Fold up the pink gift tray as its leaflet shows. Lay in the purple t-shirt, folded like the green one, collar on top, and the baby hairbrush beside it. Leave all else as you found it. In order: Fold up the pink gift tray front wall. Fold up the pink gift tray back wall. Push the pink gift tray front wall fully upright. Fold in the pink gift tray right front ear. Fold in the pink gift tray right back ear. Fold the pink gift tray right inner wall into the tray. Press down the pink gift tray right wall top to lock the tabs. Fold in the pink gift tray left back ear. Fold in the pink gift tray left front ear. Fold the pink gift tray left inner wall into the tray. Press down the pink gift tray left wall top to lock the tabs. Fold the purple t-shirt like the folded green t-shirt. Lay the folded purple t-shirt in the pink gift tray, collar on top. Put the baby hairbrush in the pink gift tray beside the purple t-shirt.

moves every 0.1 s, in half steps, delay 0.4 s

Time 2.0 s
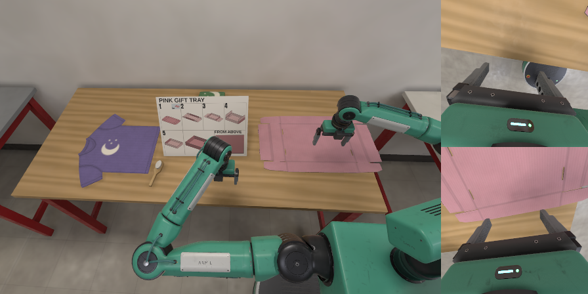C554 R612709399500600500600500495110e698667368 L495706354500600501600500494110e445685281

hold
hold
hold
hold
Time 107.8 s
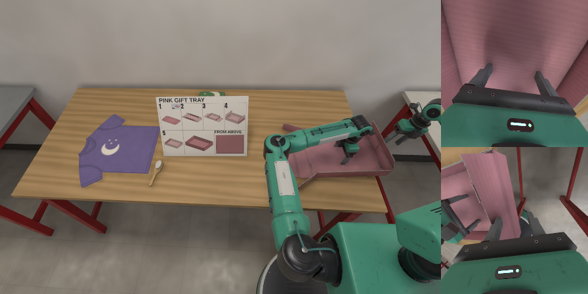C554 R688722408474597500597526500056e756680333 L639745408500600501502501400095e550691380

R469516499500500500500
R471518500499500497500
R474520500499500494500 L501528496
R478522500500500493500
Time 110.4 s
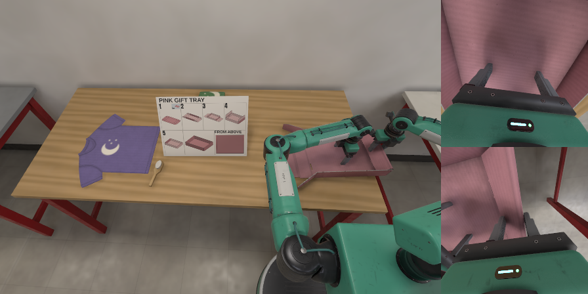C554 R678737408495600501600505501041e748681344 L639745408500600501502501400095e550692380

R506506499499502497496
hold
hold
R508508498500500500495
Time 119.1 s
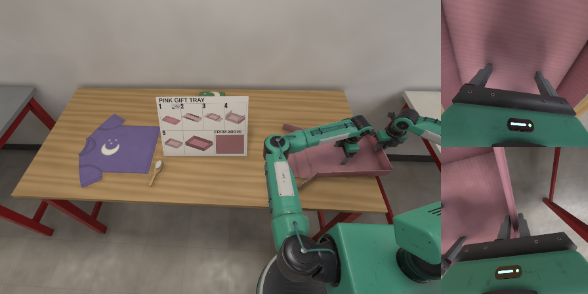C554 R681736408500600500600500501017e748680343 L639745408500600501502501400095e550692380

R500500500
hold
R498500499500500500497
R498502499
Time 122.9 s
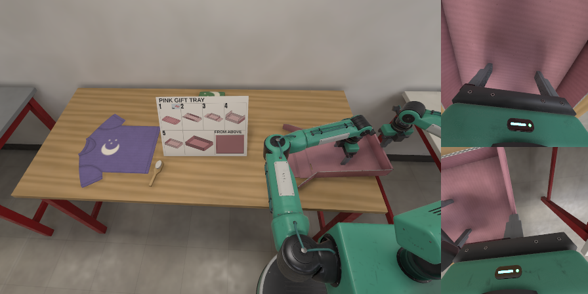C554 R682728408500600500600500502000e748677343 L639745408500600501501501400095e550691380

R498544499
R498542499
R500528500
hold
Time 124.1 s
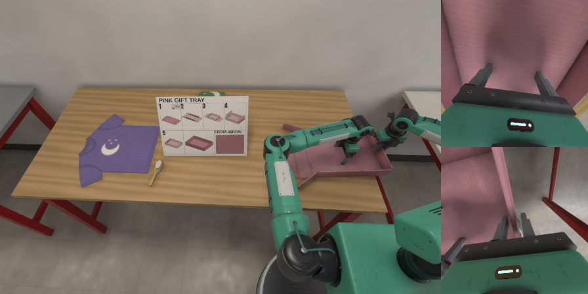C554 R682738408500600500600500501027e748681343 L639745408500600501501501400095e550691380

R497500501500500500497
R498498499500500500497
R500500500500500500497
R500500500500500500497
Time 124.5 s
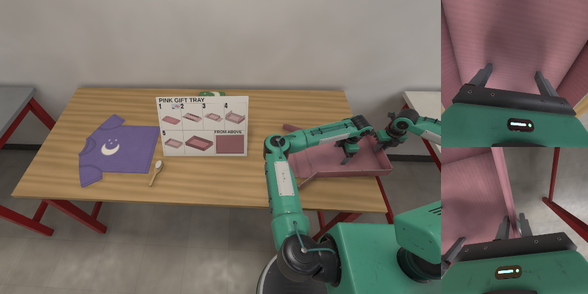C554 R682738408500600500600500501021e748681343 L639745408500600501501501400095e550691380

R500500500500500500497
R498500499500500500497
R498500499500500500497
R500500500500500500497
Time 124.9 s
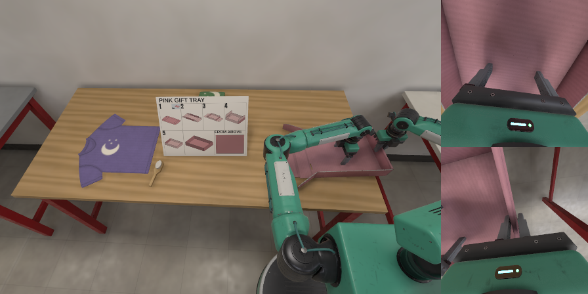C554 R682737408500600500600500501015e748681343 L639745408500600501501501400095e550691380

hold
R500500500499500497497
hold
hold
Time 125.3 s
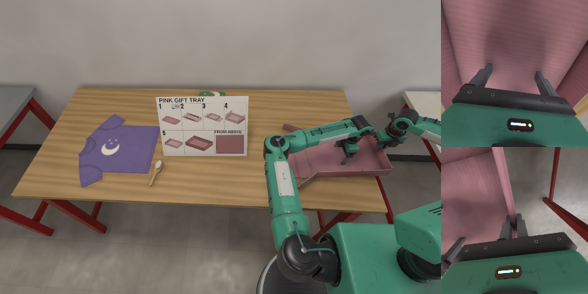C554 R682738408500600500600500501010e748681343 L639745408500600501501501400095e550691380

R500500500500500500500
hold
hold
hold
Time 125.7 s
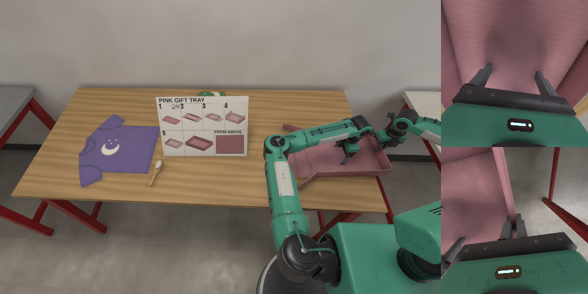C554 R682738408500600500600500501009e748681343 L639745408500600501501501400095e550691380

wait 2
L499512497
L499490497
L498458496
L497424498500498500500
L494410498
L489414498500496500500
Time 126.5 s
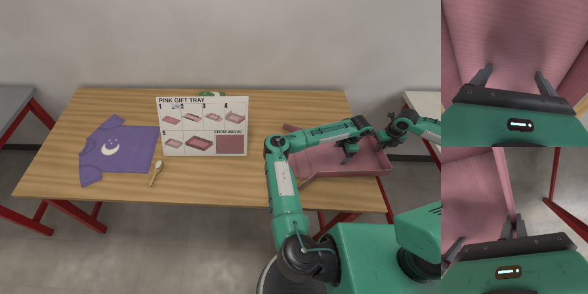C554 R682738408500600500600500501009e748681343 L639745408500600501501501400095e550691380

L472422491500490500500
L453434484500484500500e461466498
L438448478500484500500e443472496
L428460474500486500500
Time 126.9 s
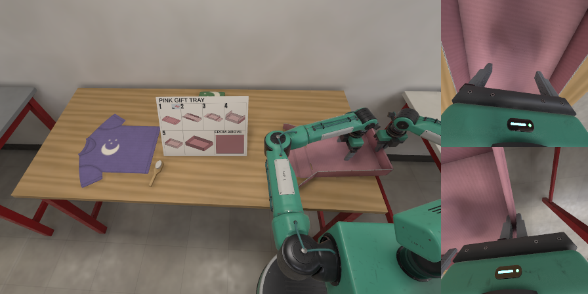C554 R682738409500600500600500501009e748681343 L638732408500600501502501400096e550685381

L423468471499488502500e430482490
L422474470499490502500e424466484
L422476470498490499500e422470480
L420478469498490499500e423486478
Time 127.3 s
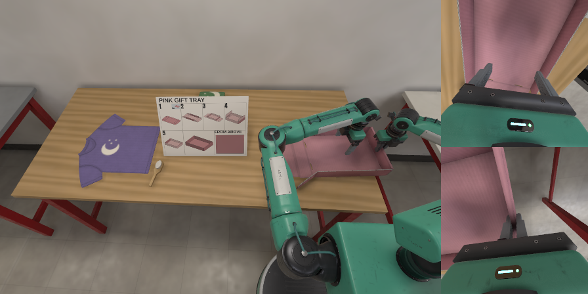C554 R682738409500600500600500501009e748681343 L630718405500600501512501401096e542678380

L420482469498490499500e423496475
L420484469499488502500e427496473
L420488469499488502500e431498471
L420490469499488502500
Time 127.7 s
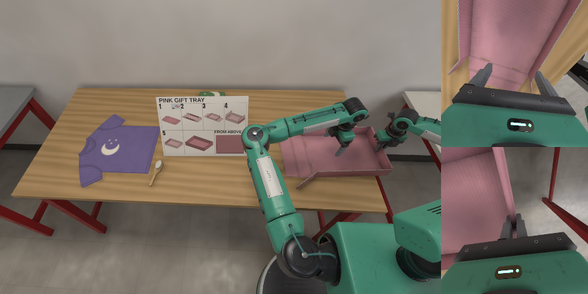C554 R682738409500600500600500501009e748682343 L614712399500600501520501402096e525672377

L418492468500486500500
L418492468500484500500
L419492466500482500500
L421494467499484502500
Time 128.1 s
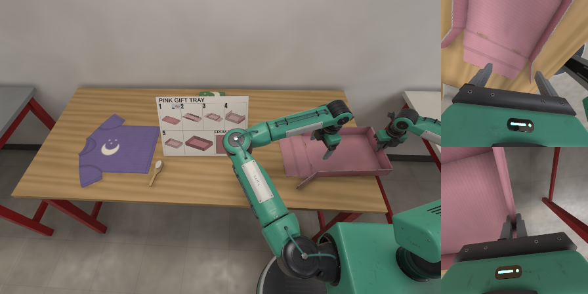C554 R682738409500600500600500501009e748682343 L597709392500600500528500404096e509671371

L421494467499484502500
L421494467500484500500e435502443
L421496467500484500500e434502437
L422496465499484502500
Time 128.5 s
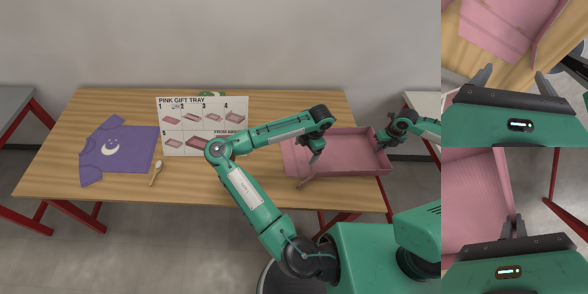C554 R682738408500600500600500501009e748682343 L580707385500600500539500408096e493672361

L422496465499484502500
L424496467500484500500
L437498473500488500500
L457500479500492500500
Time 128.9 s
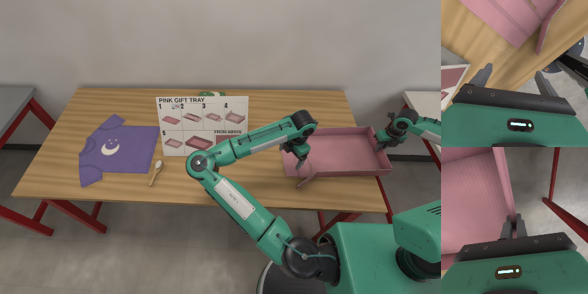C554 R682738408500600500600500501009e748682343 L563706379500600500550500413096e478673349

L477500487
L493498496499498502500
hold
hold
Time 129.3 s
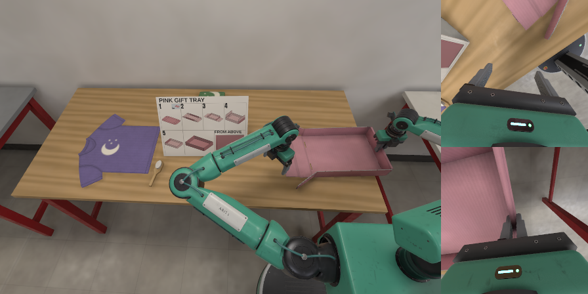C554 R682738408500600500600500501009e748682343 L548706372500600500559500419096e466675334

R501498498
R500496500
R501494506500496500500
R500494512500492500500
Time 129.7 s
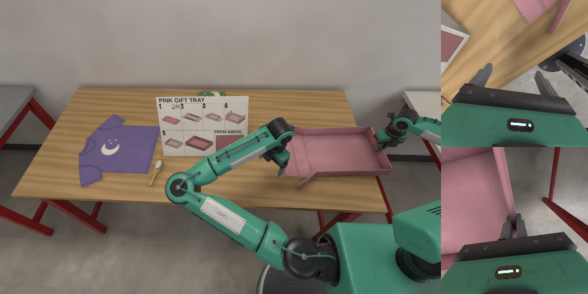C554 R682738408500600500600500501009e748682343 L545706371500600500561500421096e465675332

R497496519500486500500e486492514
R494498527500480500500 L499500497
R492496538500472500500
R486496543500468500500
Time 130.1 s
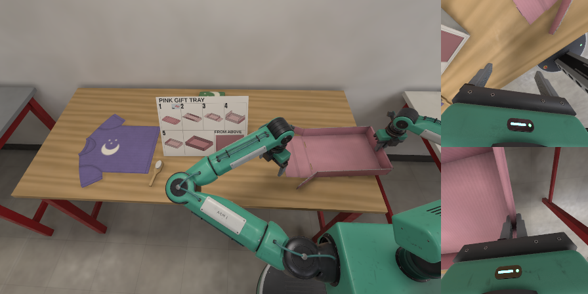C554 R682737410500600500600500503009e748682343 L545706371500600500561500421096e465675332

R479498546500468500500
R476498544500468500500
R471498543500468500500
R467498543500468500500
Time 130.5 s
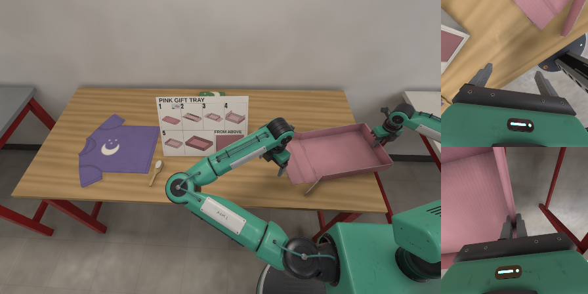C554 R680737417500600500598500520009e744681347 L545706371500600500561500421096e465675332

R461500541502466501500
R457498539502466501500
R455498540500468500500
R453498539500468500500e439498534
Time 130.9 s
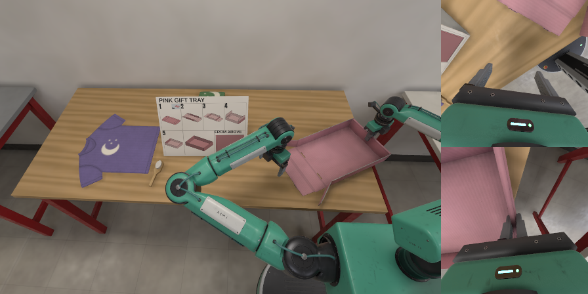C554 R676737425500600499592500540009e736681354 L545706371500600500561500421096e465675332

R448498535502468501500e437494533
R447496532503468499500
R444498530500468500500
R442498529500468500500
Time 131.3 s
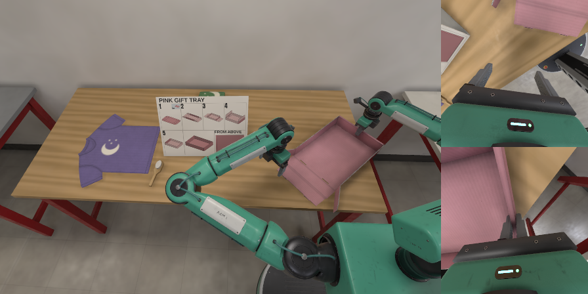C554 R665737435500600499577500564009e725682361 L545706371500600500561500421096e465675332

R439500527500468500500
R440498525502466501500
R441498521502468501500
R440496518500468500500
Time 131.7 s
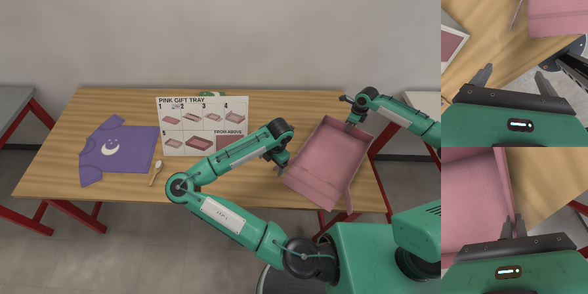C554 R653737443500600499559500581009e712681368 L545706371500600500561500421096e465675332

R437496516500468500500
R436496513502468501500e426500511
R438498510502468501500e429496506
R441498506500468500500
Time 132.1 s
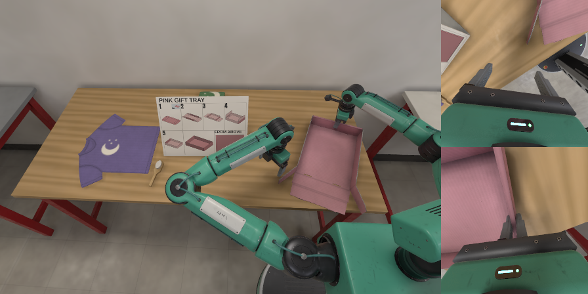C554 R640737448500600500537500593009e698682372 L545706371500600500561500421096e465675332

R441498502500468500500
R441498499500466500500
R445496497500466500500
R447496494500468500500
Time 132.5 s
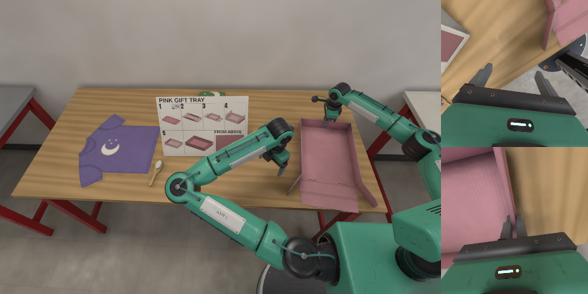C554 R626737451500600500514500599009e683682374 L544706371500600500561500421096e464675331

R451496491500468500500
R453498488500468500500
R455498485499468502500
R456498480499468502500
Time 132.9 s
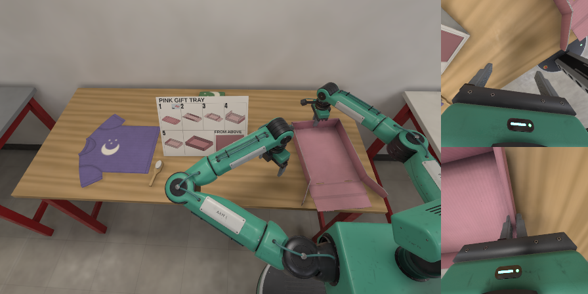C554 R614737452501600500488500599009e669682374 L544706371500600500561500421096e465675332

R458498477500468500500
R459498475500468500500
R463496473500468500500
R462496470500468500500e480496494
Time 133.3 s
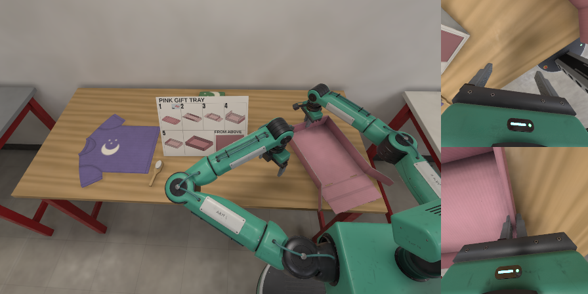C554 R604737450500600500467500595009e659683373 L544706371500600500561500421096e465675332

R464498467497468501500e483494493
R465496465499468502500
R468496465500468500500
R472498462500468500500
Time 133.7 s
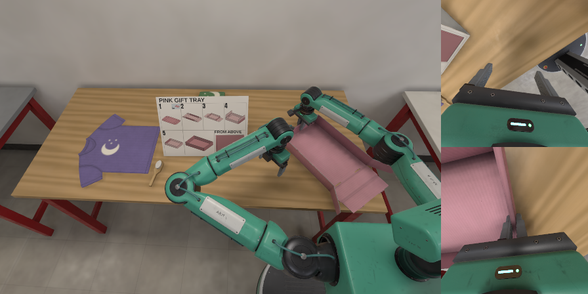C554 R594737445500600501443500582009e655683373 L544706371500600500561500421096e465675332

R471498460498468499500
R474496459498468499500
R475496457499466502500
R481498456499466502500
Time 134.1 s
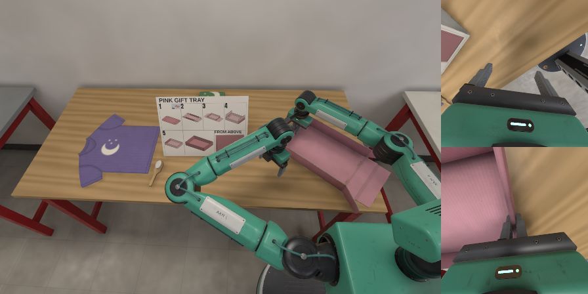C554 R587737439500600501427500568009e654682373 L545706371500600500561500421096e465675332

R485498454498468499500
R483498453498468499500
R486496452500468500500e509494501
R490498453500468500500
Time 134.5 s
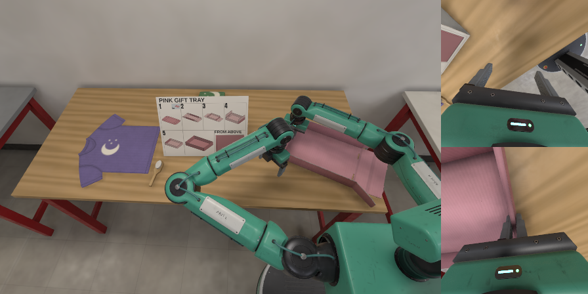C554 R581737429499600500411499545009e656682373 L544706371500600500561500421096e465675332

R494496458500472500500
R496498462498476499500
R500498471498484499500
R500498481498488499500
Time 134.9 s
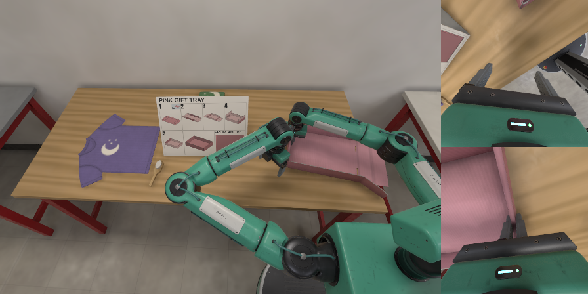C554 R577737420500600501403500522009e659682373 L544706371500600500561500421096e465675332

R502500489
R501502496
R501502498
hold
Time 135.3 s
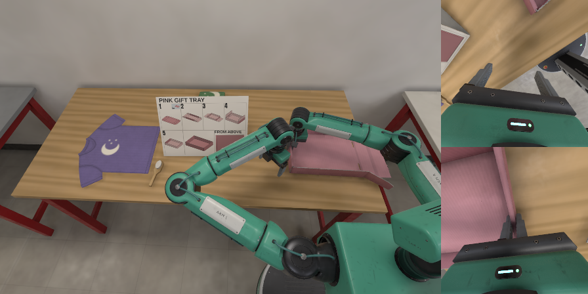C554 R576737413500600500400500507009e662682374 L544706371500600500561500421096e465675332

hold
R504500498500500500540
R504500498500500500540
R501498498499500502540
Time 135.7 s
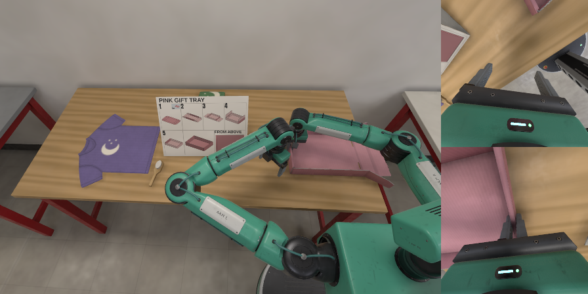C554 R576737412500600500400500505009e662682374 L544706371500600500561500421096e465675332

R501498498499500502523
hold
R502498497
R502488497
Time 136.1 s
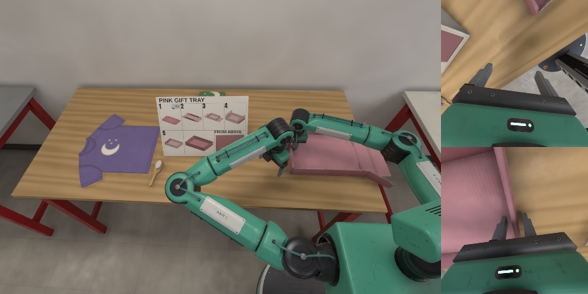C554 R576738412500600501400500505043e662682374 L544706371500600500561500421096e465675332

R501470498
R501452498
R501438498
R502446497e495468497
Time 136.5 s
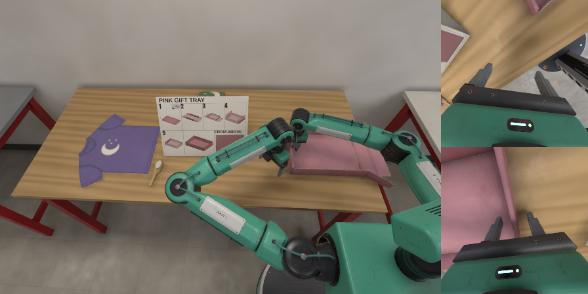C554 R576738412500600500400500505055e662682374 L545706371500600500561500421096e465675332

R502470497
hold
hold
hold
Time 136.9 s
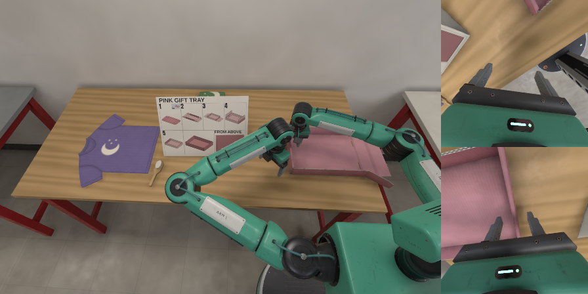C554 R576727412499600500400499505055e662678374 L544706371500600500561500421096e465675332

hold
R502498497
R503498495
hold
hold
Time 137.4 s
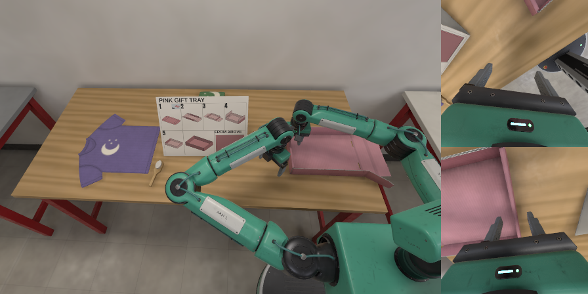C554 R576726412500600500400500505055e662675373 L545706371500600500561500421096e465675332

hold
R518494495500506500500 L509500508500504500500
R533490490500514500500 L518504519500510500500
R552486486500522500500 L532510528500516500500
R564482482500528500500 L542512535500518500500e529498543
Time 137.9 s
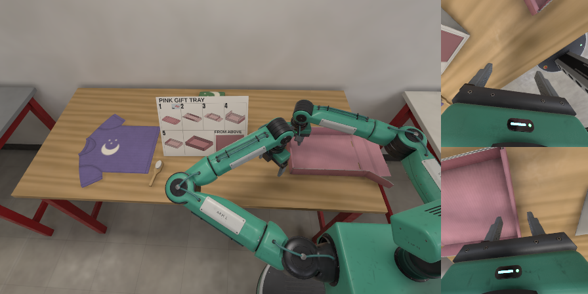C554 R577726412500600500400500505055e662675373 L545706371500600500561500421096e465675332

R571482480500532500500 L548512536500518500500e536494548
R569484479500534500500 L549512535501516498500
R568486477500534500500 L548512532501516498500
R566486476500532500500e568490492 L550510530500516500500
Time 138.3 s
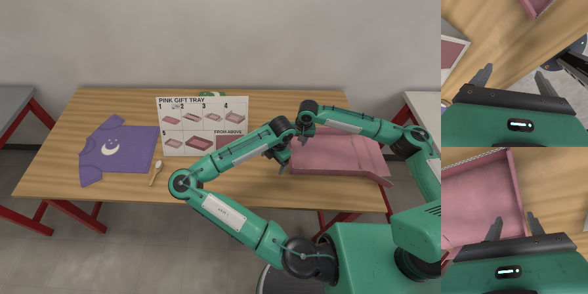C554 R583724410500600500401500514055e669675374 L548707375500600500555500417096e467676336

R567492475500532500500 L553510528500516500500
R567494475500532500500 L555512526502516501500
R567498475500532500500 L555512526503516499500
R565498474500532500500 L556510525501516498500
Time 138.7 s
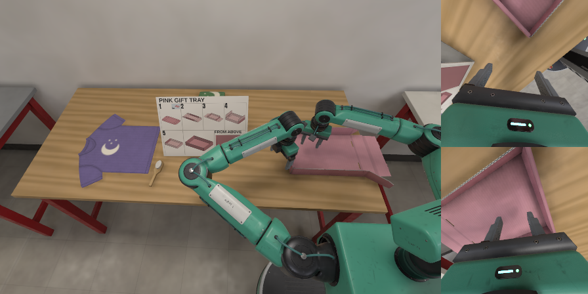C554 R597721407500600501407499538055e685674374 L558710383500600500544499410096e475675346

R566498472500532500500e566496479 L556510525500514500500
R565498471502532501500 L557512523500514500500
R565498471502532501500 L555512522500516500500
R566500469500532500500 L554512524501516498500
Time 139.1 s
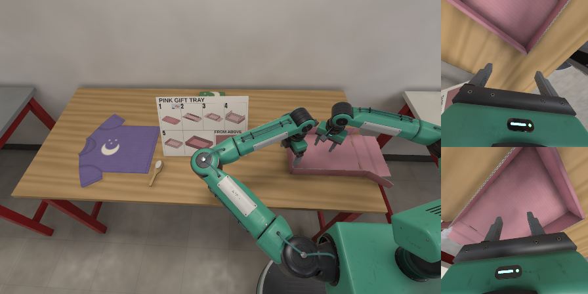C554 R611720402499600501419499559055e700672371 L569713389500600500533500406096e484676355

R564500468500532500500 L554514524501516498500
R563500467502532501500 L554516524502516501500
R563500467502532501500 L552518522502514501500
R564502465500532500500e557500464 L552520522501510498500
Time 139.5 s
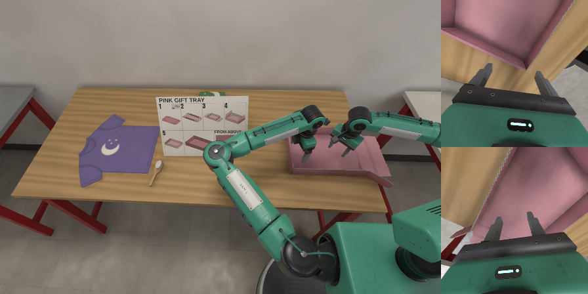C554 R625720396499600502435497576055e714672366 L580716394500600499522499403096e495677364

R563502462500532500500e554498461 L552520522501510498500
R561502461500532500500e556502458 L551522524503510499500
R561504461502532501500e557502454 L551524521502510501500
R561504461503532499500e552502453 L549526520500510500500
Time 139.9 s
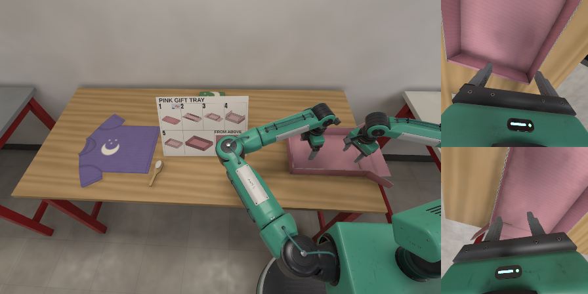C554 R638721390499600504455496589055e728673359 L592720400500600500511500401096e505679370

R560504460501532498500 L549524520501510498500
R557506461500532500500 L547524519501510498500
R545506468500526500500 L539520514503508499500e540508512
R533504476500518500500 L528516509502506501500e532502506
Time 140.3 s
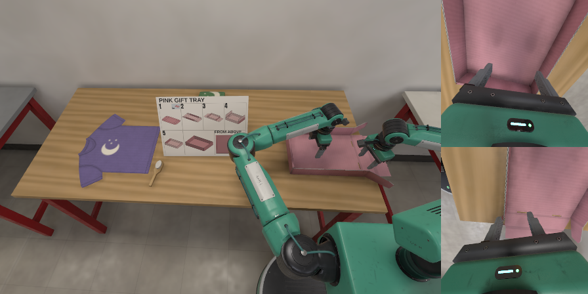C554 R652722382499600505478495597055e740672350 L603725405500600500504500400096e516681375

R514502486 L511508505
R504500493500502500500 L502502501
R497496498 L498496499501500498500
hold
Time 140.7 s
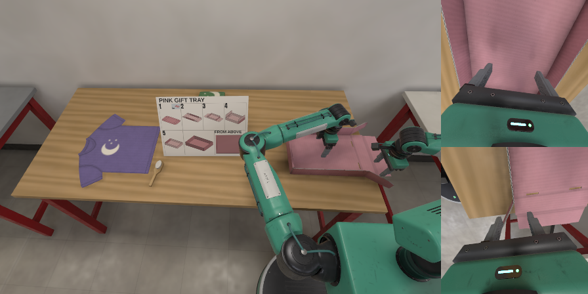C554 R664723375500600506500494600055e751673339 L613730410500600501497501400096e526683378

hold
hold
R497498501 L497498498
hold
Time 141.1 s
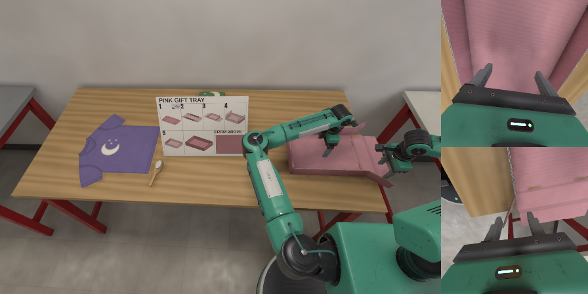C554 R666724373500600506504494600055e753674337 L614732411500600501495501400096e528683378

hold
R497498498
hold
hold
L498522499
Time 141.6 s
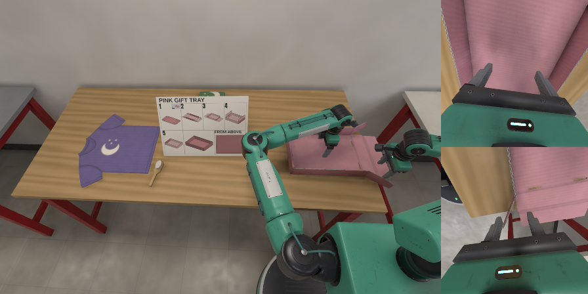C554 R666723373500600506504494600055e753674337 L614732410500600501495501400096e527683378

L497546501
L496556499
L497550501
L498532499
hold
